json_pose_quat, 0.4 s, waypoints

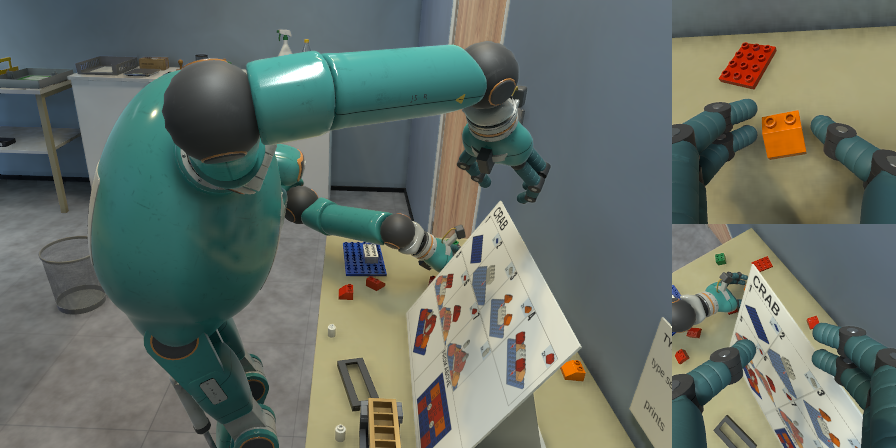R 420 -397 1155, 51 43 -75, 64 -77 0, 43, tips 0 -31 146, 12 30 147, -12 30 147. L 562 -130 826, 83 2 -56, -13 -97 -22, 41, tips 0 30 146, 12 -28 147, -12 -29 147. Base. Camera -14 -1024 1422, 24 87 -43, 97 -26 2
{"right": {"position": [0.420, -0.397, 1.155], "rotation": [0.122, -0.879, -0.319, -0.333], "gripper": 0.043, "thumb": [0.000, -0.031, 0.146], "index": [0.012, 0.030, 0.147], "middle": [-0.012, 0.030, 0.147]}, "left": {"position": [0.562, -0.130, 0.826], "rotation": [0.068, -0.877, 0.111, -0.462], "gripper": 0.041, "thumb": [0.000, 0.030, 0.146], "index": [0.012, -0.028, 0.147], "middle": [-0.012, -0.029, 0.147]}, "base": [0.000, 0.000, 0.000]}

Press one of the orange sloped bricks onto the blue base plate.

{"left": {"position": [0.563, -0.128, 0.825], "gripper": 0.028, "thumb": [0.000, 0.024, 0.146], "index": [0.012, -0.020, 0.147], "middle": [-0.012, -0.021, 0.147]}}
